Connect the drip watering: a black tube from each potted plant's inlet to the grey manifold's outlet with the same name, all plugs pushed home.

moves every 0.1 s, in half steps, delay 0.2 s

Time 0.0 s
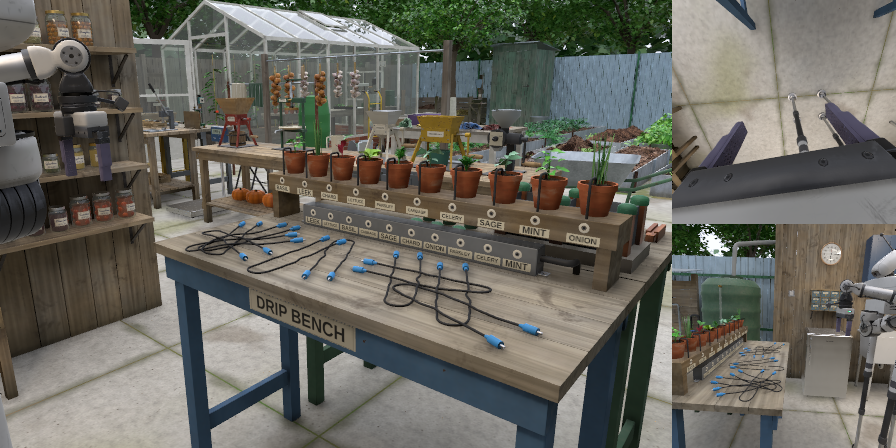C515 R377542508500600499584499445110e301505465

hold
B503499499
B511497496
B523494493
B535491489
B545488486
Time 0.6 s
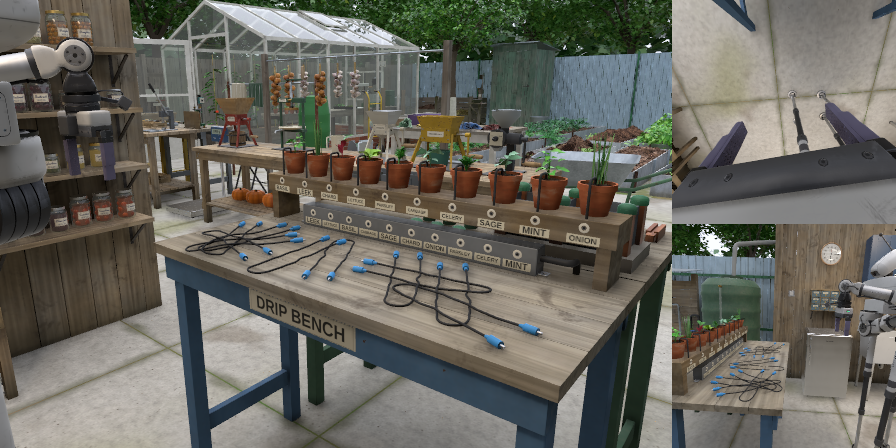C515 R380542509500600499583499445110e303505466

B552486484
B558485482
B562484481
B564483480
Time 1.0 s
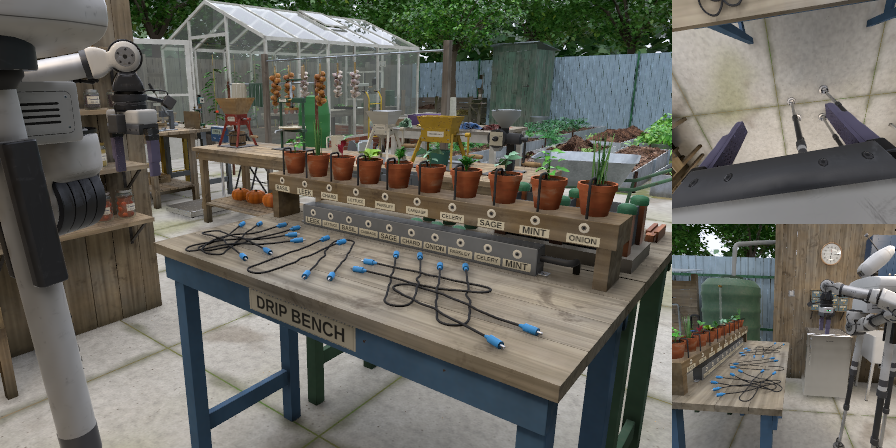C515 R398542520500600499581499442110e320505480

B563483480
B559483481
B554485483
B548487485
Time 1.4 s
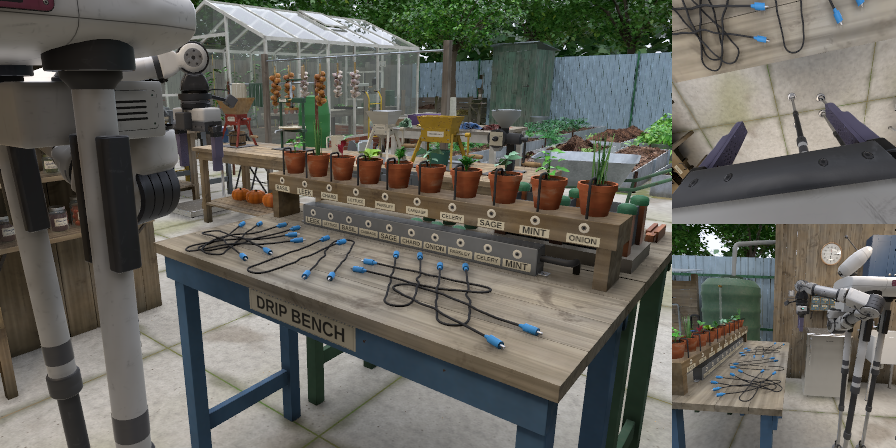C515 R431542537500600499577499436110e347505500

B539490488
B529493491
B517496494
hold
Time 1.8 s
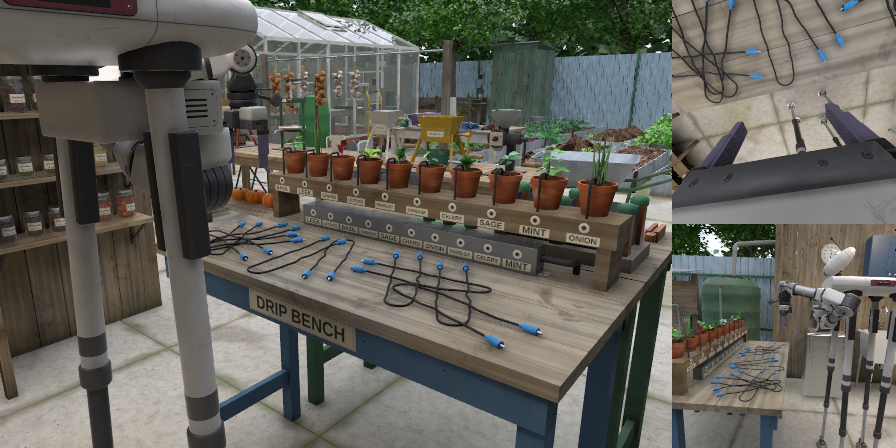C515 R453543547500600499574500433110e369505514

hold
hold
hold
hold
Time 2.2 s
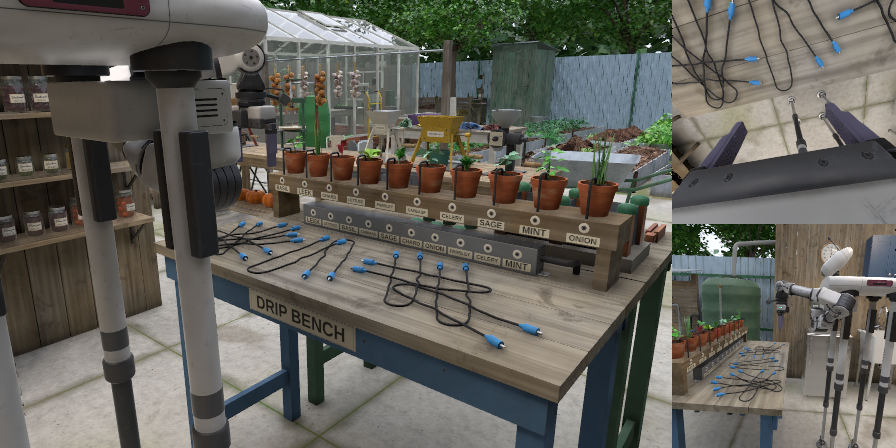C515 R455542548500600499574499433110e373505517

hold
hold
R530502489496492490460
R563502474487484478460
R597496455477474469460e517502528
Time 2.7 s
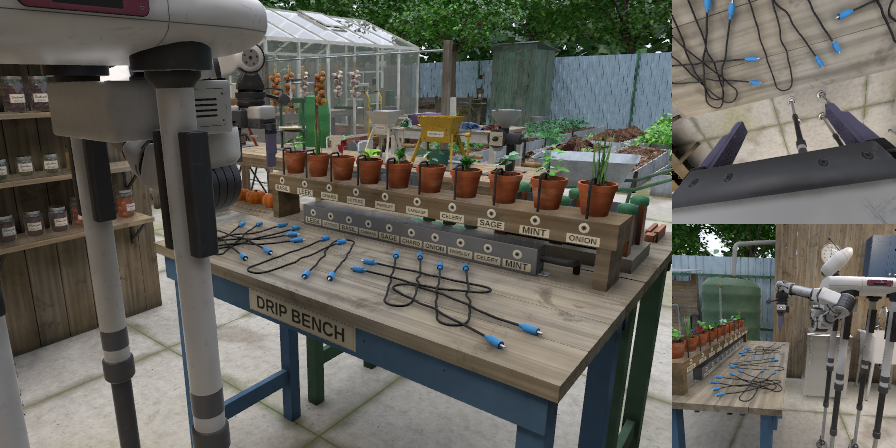C515 R455542548500600499574499433110e373505517

R618490440469464461500e523500529
R628480430461458461460e523500531
R626468426451454463460e523502531
R622454422443452468460e525498529
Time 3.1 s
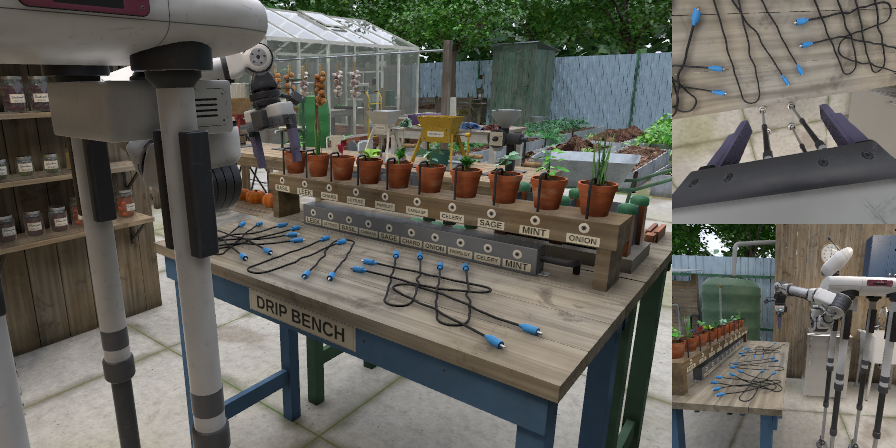C515 R474542539522597486582474450089e377505522

R616444421435452472471e525498529
R612434421427452476500e527496527
R606426425419452482500e529494525
R598420433412452491500e531492525
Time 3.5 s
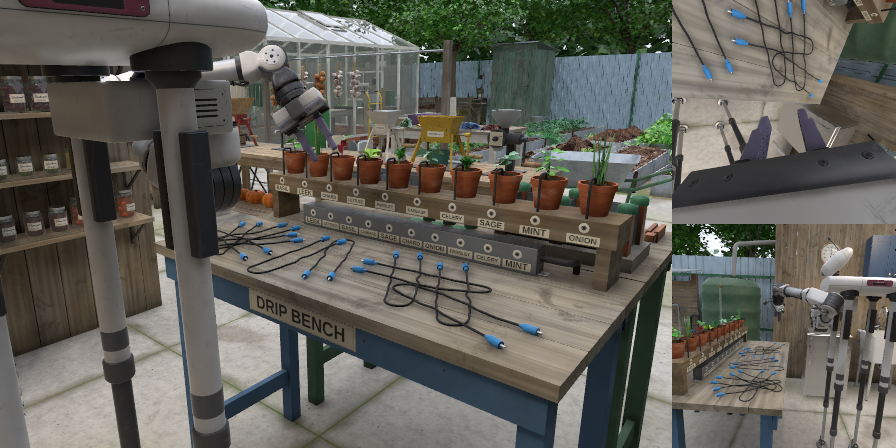C515 R497534524547581466584447489038e383504529

R588414443408454497500e531494525
R581416456406458501500e531496525
R573420468404462507500e531498525
R567426480404464511500e531498525
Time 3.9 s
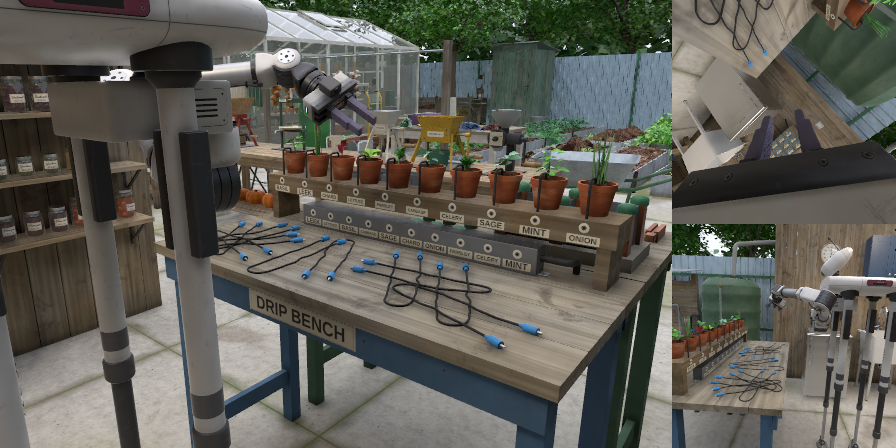C515 R521516508571545446570457557031e390502534

R562434488404468515500e533502525
R558444498402470517500e533506527
R554452506403472521500e535514531
R552464514405474523500e537518533
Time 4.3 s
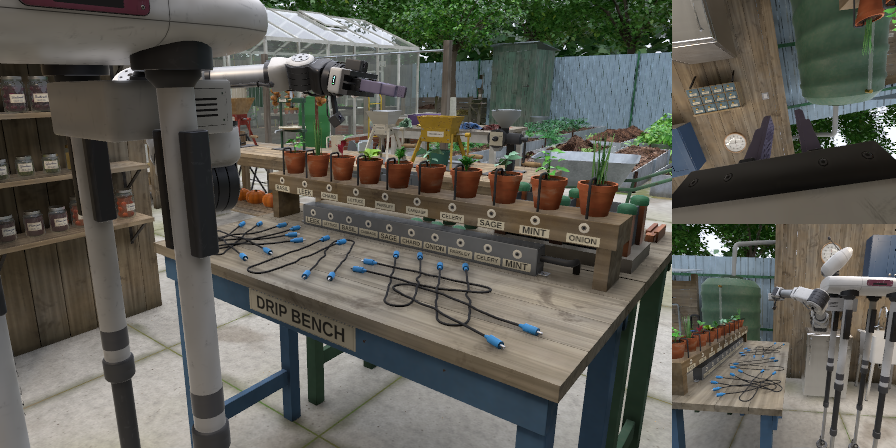C515 R536500502583514447551516584031e397500539

R549476519405476523500e541524535
R547490525405476525500
R545502527405476527500
R541514527407474527500e560566550
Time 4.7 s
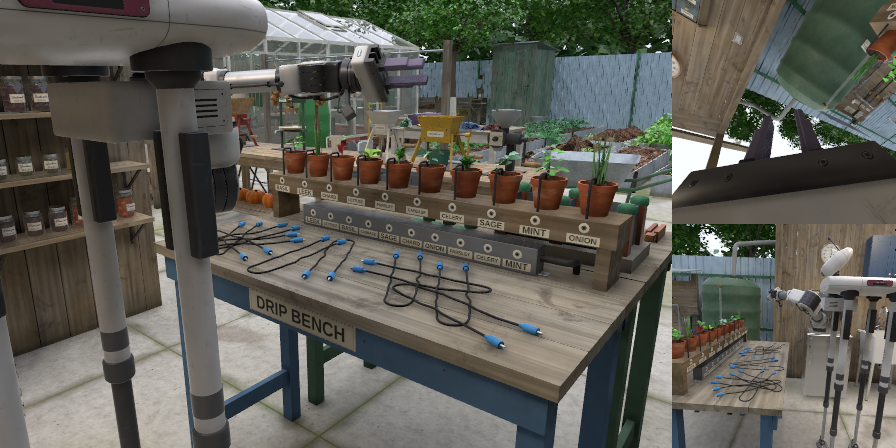C515 R547492505592495461528577557031e405503546

R537528527407474529500e565572548
R533540527409472529500e571572542
R529554527409470529500e569564534
R521566523409466531500
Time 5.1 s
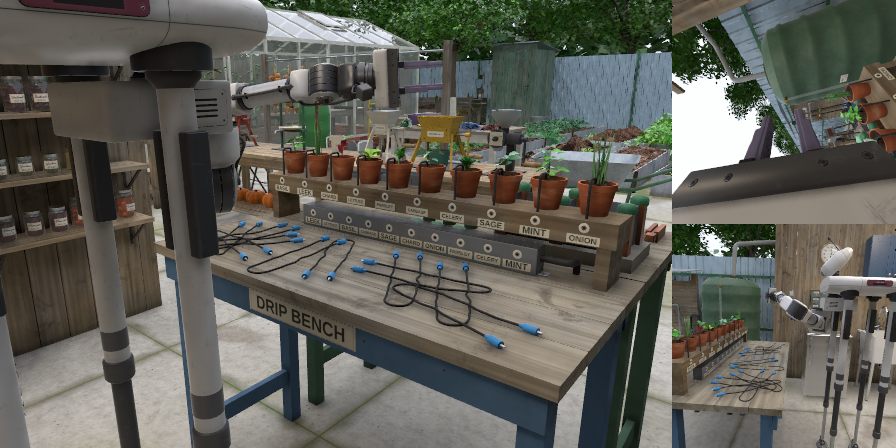C515 R556495510598496483503600495031e418516556

R513576518411464533500
R502588512415460535500e558520510
R492596506417454537500e554504506
R478602501421448536500e550492503
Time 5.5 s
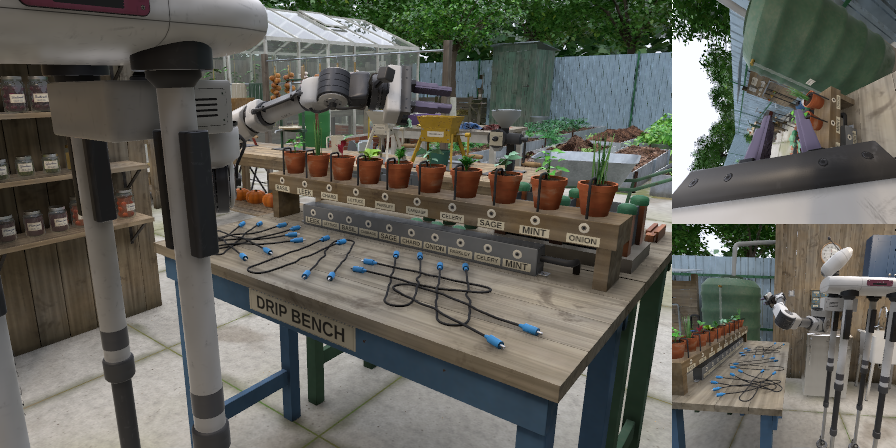C515 R561507514599512501491579439031e432528562

R466606495425444538500e548488501
R448610490431438540500e544480499
R432610486437432544500e546478497
R411602483447426546500e544470495
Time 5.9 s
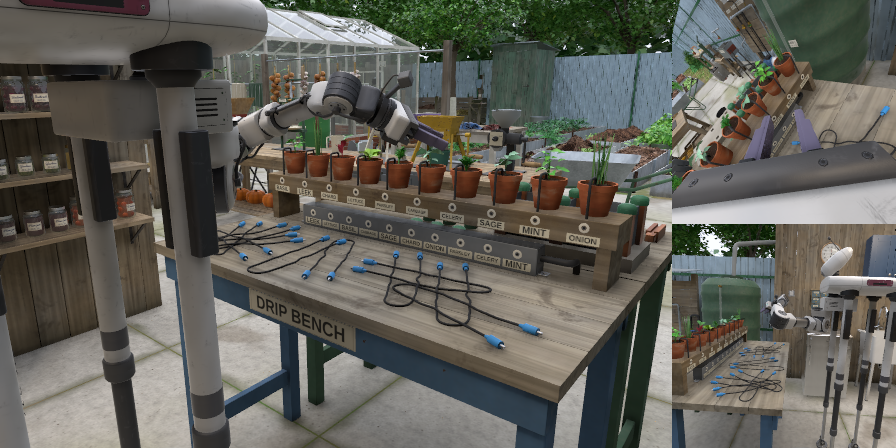C515 R557531515585549519509522403031e443528562

R397590481457424545500e538462491
R405566483473434539500e520436485
R426540488487452530500e508432484
R458518495495474518500
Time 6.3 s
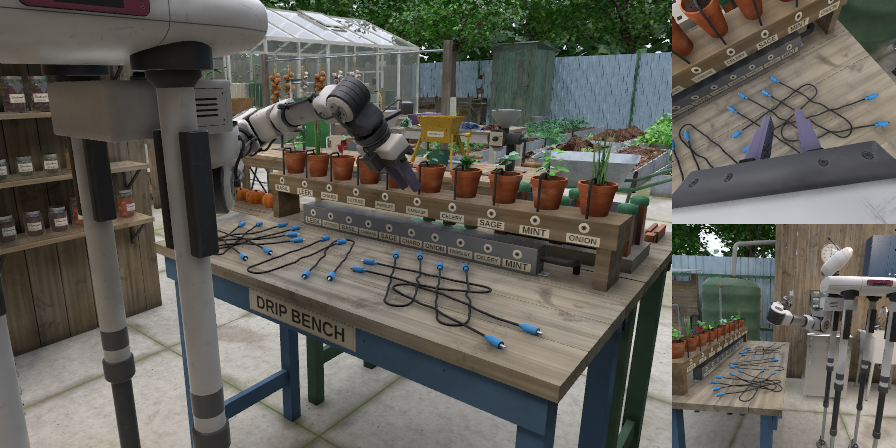C515 R539553511550581530557495418031e452523561

R486506498
hold
R500500500500500500500
hold
